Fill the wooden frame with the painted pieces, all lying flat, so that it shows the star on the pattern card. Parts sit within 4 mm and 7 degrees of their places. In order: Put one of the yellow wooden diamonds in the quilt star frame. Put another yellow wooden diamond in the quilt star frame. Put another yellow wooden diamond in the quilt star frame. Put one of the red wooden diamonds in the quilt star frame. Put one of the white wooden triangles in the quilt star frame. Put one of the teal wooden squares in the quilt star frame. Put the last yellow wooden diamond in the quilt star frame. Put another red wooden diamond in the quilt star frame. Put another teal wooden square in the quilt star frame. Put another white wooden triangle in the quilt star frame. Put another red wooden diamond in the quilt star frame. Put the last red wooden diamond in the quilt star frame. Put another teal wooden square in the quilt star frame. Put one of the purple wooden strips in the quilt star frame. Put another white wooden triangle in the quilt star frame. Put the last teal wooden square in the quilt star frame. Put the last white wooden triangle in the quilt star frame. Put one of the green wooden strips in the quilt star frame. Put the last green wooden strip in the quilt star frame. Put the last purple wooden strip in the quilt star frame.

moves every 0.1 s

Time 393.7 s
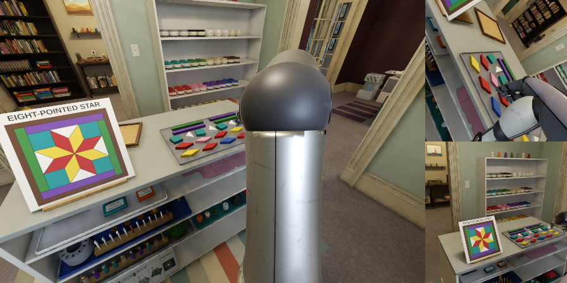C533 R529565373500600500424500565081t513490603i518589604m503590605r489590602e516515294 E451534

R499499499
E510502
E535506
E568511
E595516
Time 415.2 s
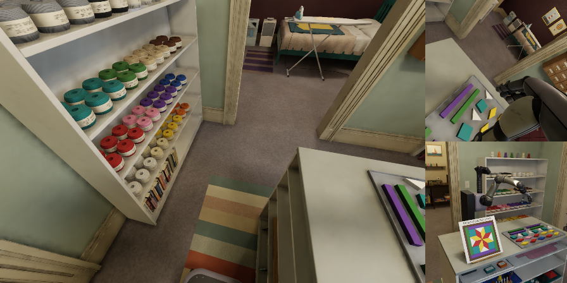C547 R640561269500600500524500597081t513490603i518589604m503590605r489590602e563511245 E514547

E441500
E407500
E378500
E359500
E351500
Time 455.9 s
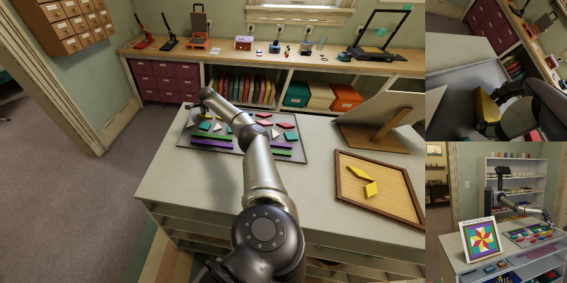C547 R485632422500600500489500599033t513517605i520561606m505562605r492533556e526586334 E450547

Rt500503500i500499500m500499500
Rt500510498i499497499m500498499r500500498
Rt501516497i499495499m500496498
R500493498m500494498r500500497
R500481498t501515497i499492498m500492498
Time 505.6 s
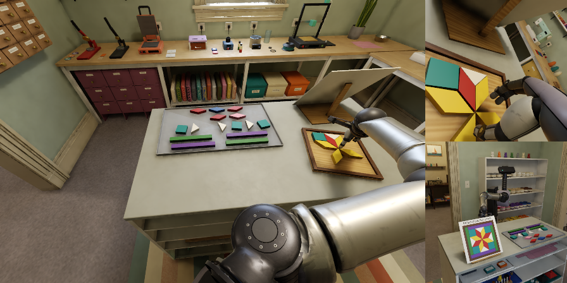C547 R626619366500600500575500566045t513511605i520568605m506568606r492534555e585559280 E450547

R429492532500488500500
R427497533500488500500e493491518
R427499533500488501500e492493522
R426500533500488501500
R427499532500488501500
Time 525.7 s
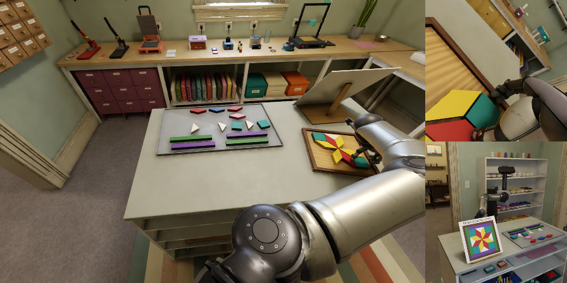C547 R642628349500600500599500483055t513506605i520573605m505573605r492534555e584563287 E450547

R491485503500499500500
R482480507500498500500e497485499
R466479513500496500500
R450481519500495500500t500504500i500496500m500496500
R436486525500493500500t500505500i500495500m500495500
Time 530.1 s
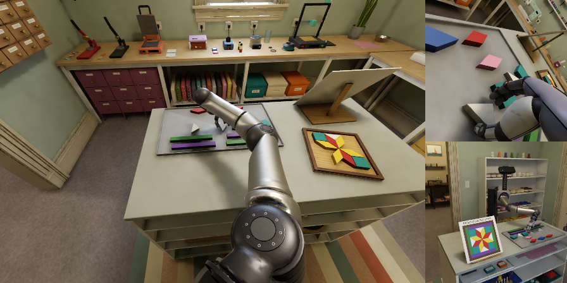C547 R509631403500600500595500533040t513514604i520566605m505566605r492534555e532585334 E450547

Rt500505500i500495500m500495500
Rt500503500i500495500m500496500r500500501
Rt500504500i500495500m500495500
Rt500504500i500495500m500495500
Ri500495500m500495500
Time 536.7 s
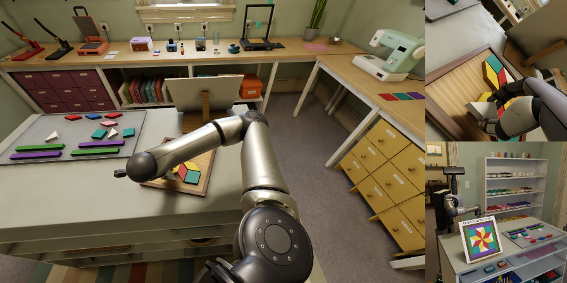C547 R457622330500600500517500599024t514521604i520557605m505558605r491536547e522574336 E450547

B491491500
B496495500
hold
hold
hold
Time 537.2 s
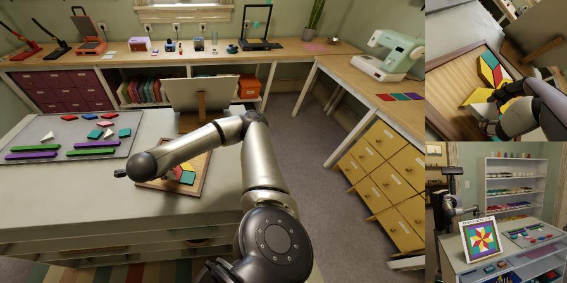C547 R458623330500600500517500599024t512520604i520556605m505558605r491536547e523574336 E450547

hold
hold
R501505499500503500500
R501510499500505500500
R501514498e497500501
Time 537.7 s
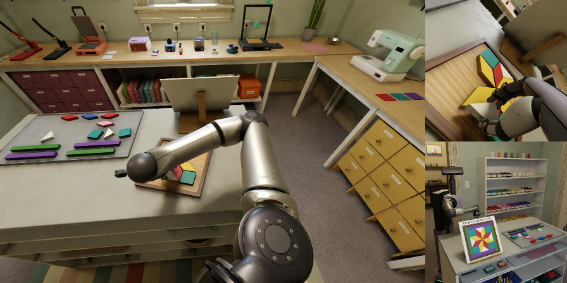C547 R458624330500600500519500598024t512520604i520556605m505558605r491536547e523575336 E450547

R501513499e497498500
R501508500t501509498m501496499e499495501
R501503501
R501500502
Rt501507499i499497499m500497499
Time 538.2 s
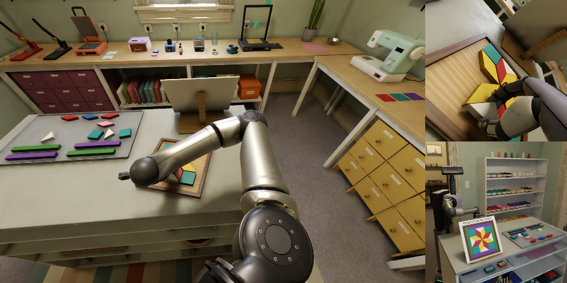C547 R459628330500600500521500598025t513520604i520556605m506558605r491536547e523574336 E450547

Rt500502500i500499500m500499500
R500499500t500499500i500501500m500501500
Rt500498500i500502500m500502500
Rt500497500i500503500m500503500e498493499
hold
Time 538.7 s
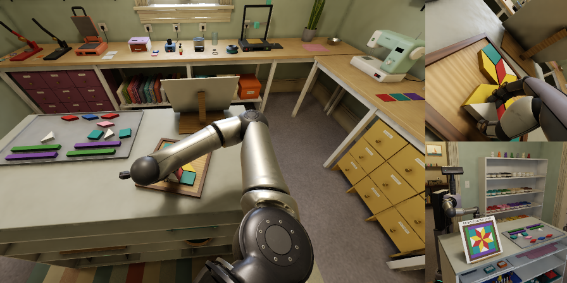C547 R459628331500600500521500598029t512518604i520559605m506560605r491536547e523574336 E450547

hold
Rt500500499i500502500r500499504
Rt500501500
Ri499502500r500500505
Rr501499505
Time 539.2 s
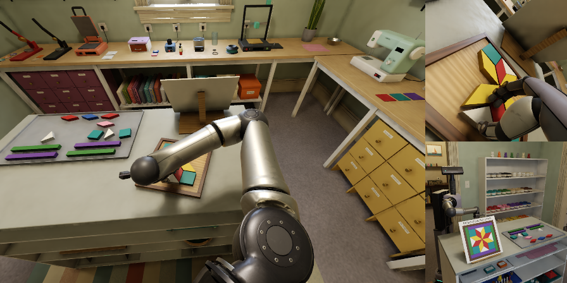C547 R459628331500600500521500598032t512517604i521561605m506562605r491535550e523573336 E450547

hold
Rt500499500
Rr500500501
Rt500496500i500503500m500504500r500500501
R500497499e499494499
R501493499500501500500t500497500i500503500e499490499
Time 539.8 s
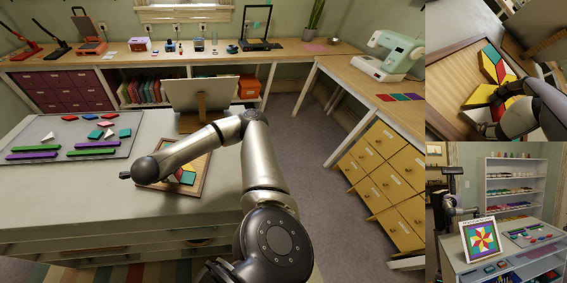C547 R459628331500600499521501598037t512515604i520564605m506564606r492534555e523572336 E450547

R506486502501502500500t500496500i500504500m500504500e507486499
R514481507501504500500e517486498
R529479515501507500500e533490495
R544481523500510500500
R557485529500513500500
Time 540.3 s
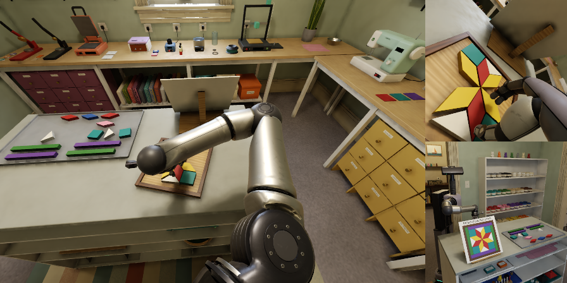C547 R467621336500600500528500596045t512511604i520568605m506568606r492534555e533568335 E450547

R565490532500514500500
R569495533500514499500
R571498532500513499500
R572499531500513499500
R573499529500513500500
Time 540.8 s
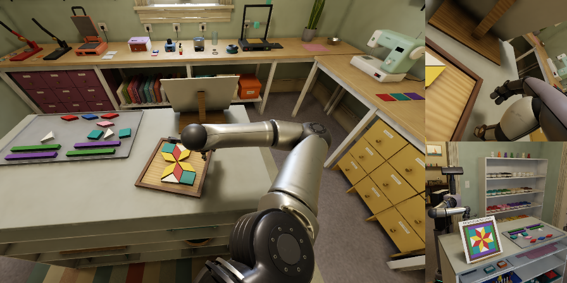C547 R496618350499600500547500588045t512511604i520568605m506568606r492534555e561575322 E450547

R574499527500512499500e548520453
R574500526501511499500e540516453
R575500524501510499500e533512454
R575499522501510499500
R576500520500509499500
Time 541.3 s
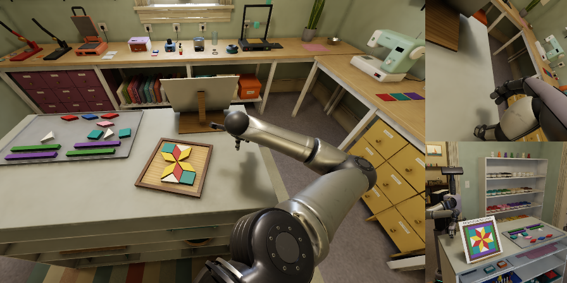C547 R525618361499600500559501580045t512511604i520568605m506568606r492534555e578583302 E450547

R575501519500509499500
R570504517500508500500
R562507515501507500500
R548510512
R534511508501503499500
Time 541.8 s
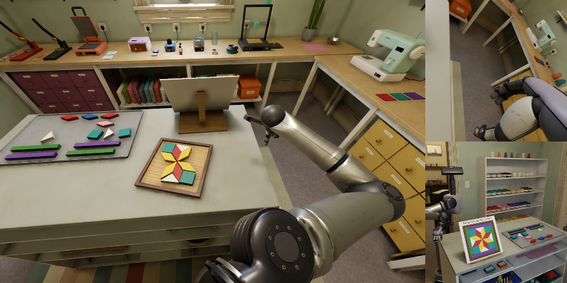C547 R555620369499600500569501573045t512511604i520568605m506568606r492534555e584585289 E450547

R519508505
hold
hold
hold
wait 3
R497499500
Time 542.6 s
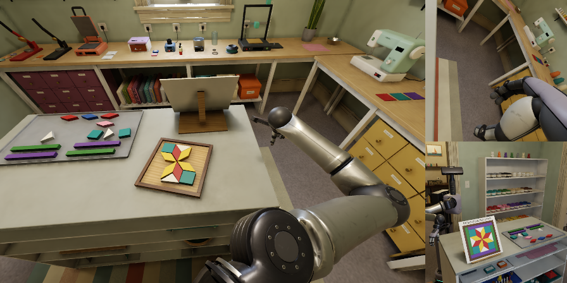C547 R563623371500600500570500571045t512511604i520568605m506568606r492534555e584585288 E450547

hold
R497499500
hold
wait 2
B502501501
B507505503
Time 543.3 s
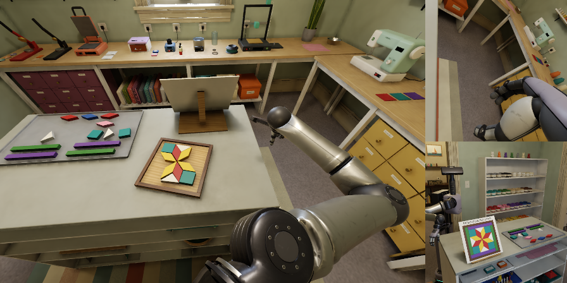C547 R562623371500600500570500571045t512511604i520568605m506568606r492534555e584585288 E450547

B514512507
R496499500 B523519512
B531526516
B538532520
B543537523
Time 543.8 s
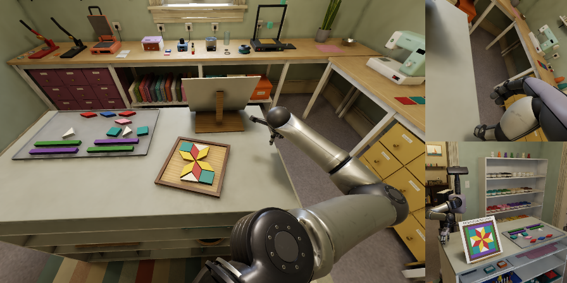C547 R561623371500600500570500571045t512511604i520568605m506568606r492534555e583585288 E450547

B548540525
B551543526
B553545528
B554545528
B553544528
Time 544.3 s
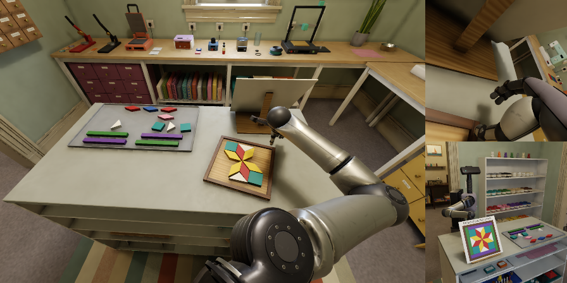C547 R562623371500600500570500571045t512511604i520568605m506568606r492534555e580585289 E450547

B551543527
B548541525
B543536522
B537531519
B531526516
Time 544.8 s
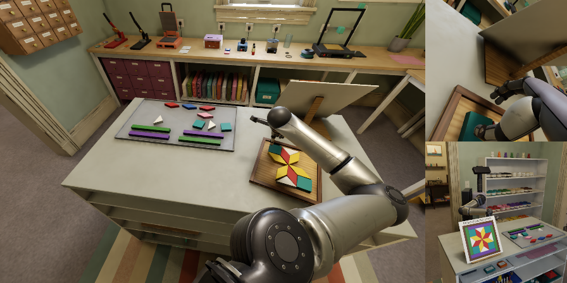C547 R563622371500600500570500571045t512511604i520568605m506568606r492534555e585585288 E450547

B524519512
B515512508
B507506504
B506503503
B512503505
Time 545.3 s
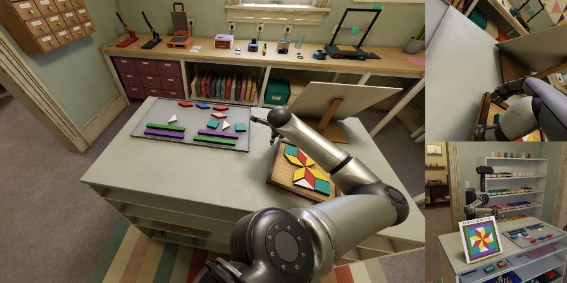C547 R562623371500600500570500571045t512511604i520568605m506568606r492534555e584585289 E450547

B523506510
B535509515
B545512519
B552515522
B558517524
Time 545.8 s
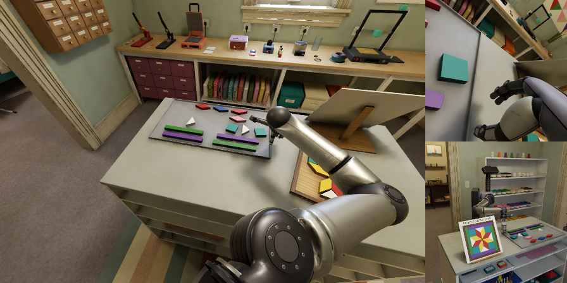C547 R561623371500600500570500571045t512511604i520568605m506568606r492534555e580585291 E450547

B562518526
B566519528
B567520529
B567520529
B565519528
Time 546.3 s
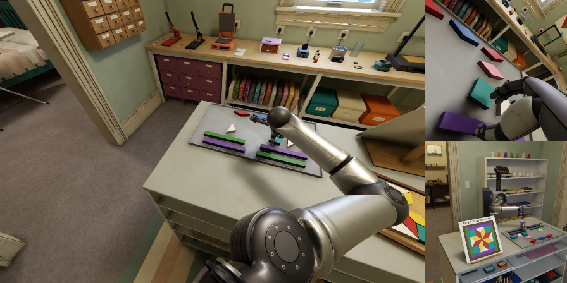C547 R562623371500600500570500571045t512511604i520568605m506568606r492534555e584585288 E450547

B562517527
B556516524
B549514521
B541512517
B532509514
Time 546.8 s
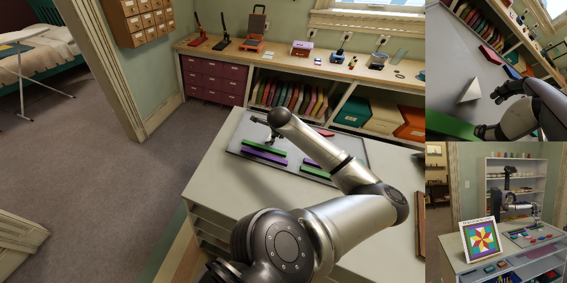C547 R562623371500600500570500571045t512511604i520568605m506568606r492534555e585585288 E450547

B521506509
B510502505
hold
hold
hold
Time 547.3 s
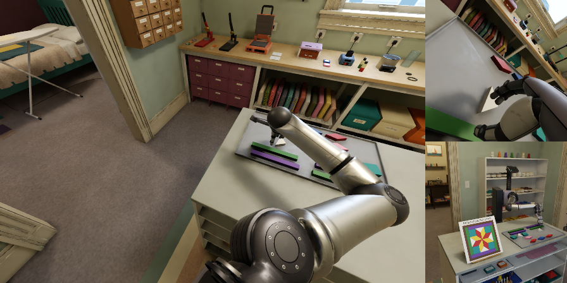C547 R562623371500600500570500571045t512511604i520568605m506568606r492534555e584585288 E450547

hold
hold
hold
hold
R506496507
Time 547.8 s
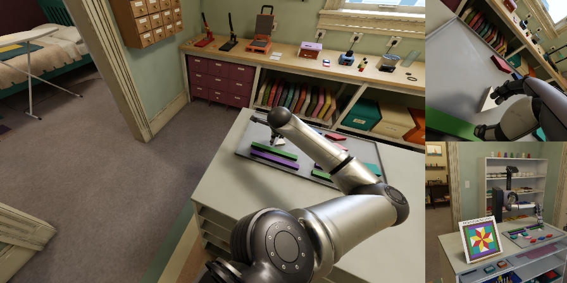C547 R562623371500600500570500571045t512511604i520568605m506568606r492534555e584585288 E450547

R513492517500501500500
R525491531500502500500
R534493542500503500500
R543495551500504500500
R547498556500504499500
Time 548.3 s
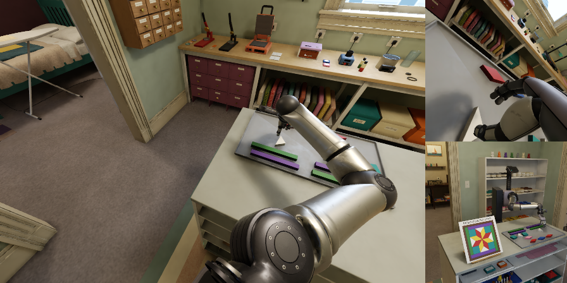C547 R573620385499600500572501569045t512511604i520568605m506568606r492534555e581583296 E450547

R547500555501504499500
R543504551501504499500
R535506540
R525507529501502499500
R514505516
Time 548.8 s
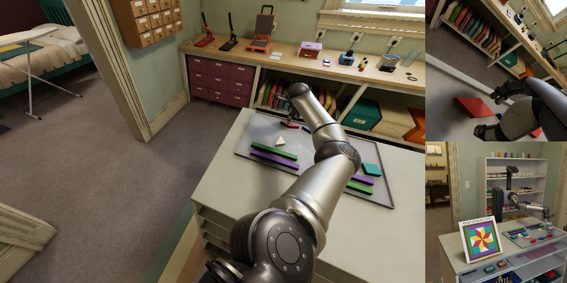C547 R590622405499600499575501566045t512511604i520568605m506568606r492534555e570579313 E450547

R506502507
hold
hold
hold
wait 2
R500499498
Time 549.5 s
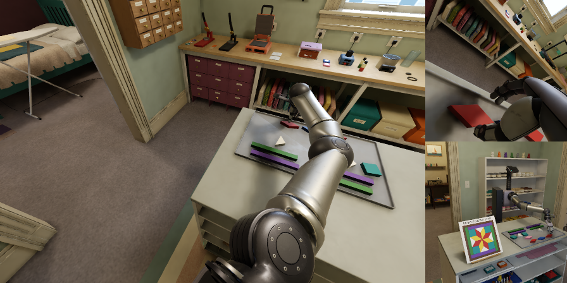C547 R592623407500600500576500565045t512511604i520568605m506568606r492534555e568578315 E450547

hold
hold
hold
hold
R499505500
R499511500
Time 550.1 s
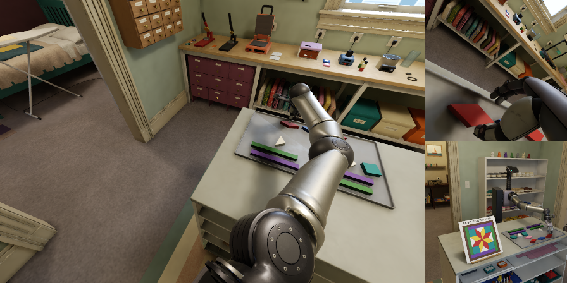C547 R592624407500600500576500565045t512511604i520568605m506568606r492534555e568578315 E450547

R499518499500501500500
R498520499t500502500m500499500
R499518499t501506500i500498500m500497500
R499513499t500504500i500497500m500496500
R499507499t500505500i500495500m500495500
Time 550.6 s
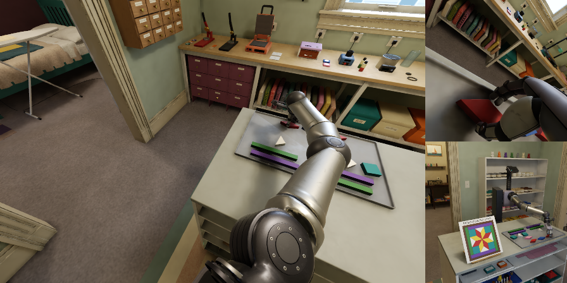C547 R592632407500600500576500565038t513515605i520566606m506565606r492534555e568579316 E450547

Rt500504500i500495500m500494500
Rt500504500i500495500m500494500
Rt500504500i500494500m500497500
Rt500499500i500494500m500500499
Rt500505499i500498499m500497499
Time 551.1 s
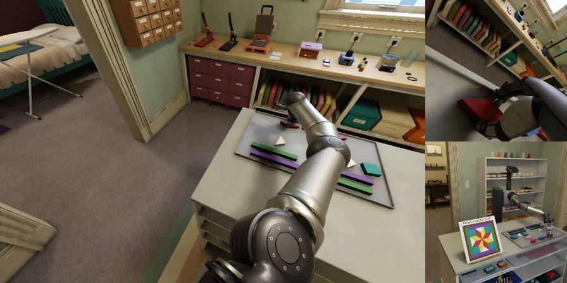C547 R592632407500600500576500564033t512516605i520560606m506561605r492534555e567579316 E450547

Rt501511498i500497499m499494498r500500498
R499497499t502517496i499495498m499492498
R499489499r500500497
R497479497i499493499m500492498
R487473491500499500500t501514497r500500498
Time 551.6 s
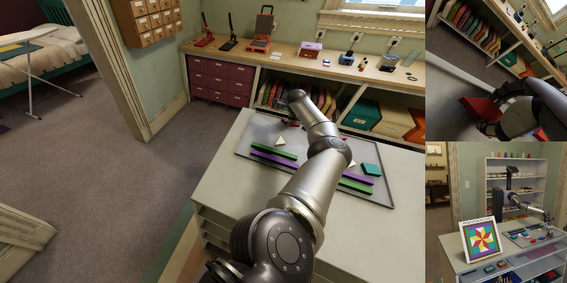C547 R592628406500600500576500565030t513518604i520561605m505560605r492534552e568579315 E450547

R475472482t500514497r500500498
R459477472500498500500
R447484464500497499500r500500498
R440492459500497500500
R437496458500497500500r500500498
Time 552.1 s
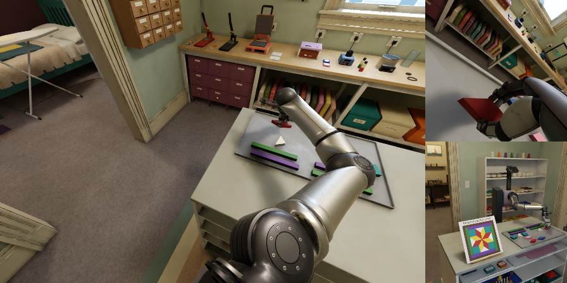C547 R573621394500600501574499567030t513518604i520560606m505560605r492534550e576582305 E450547

R437499458499497500500
R436500458499496500500
R436500457r500501499
R436500457499497501500
R436501457499497501500
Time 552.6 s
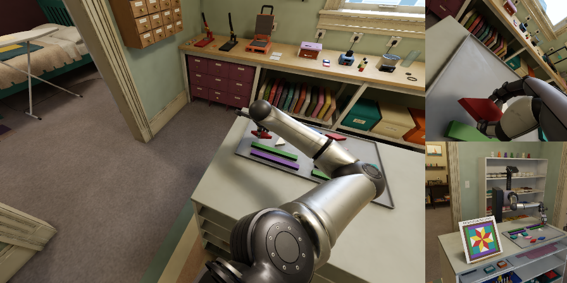C547 R546620375501600501571499571030t513518604i520560606m505560605r492535548e579583300 E450547

R437502458499496501500
R442503461r499501499
R448504465499497500500
R459505473
R469505480499498500500
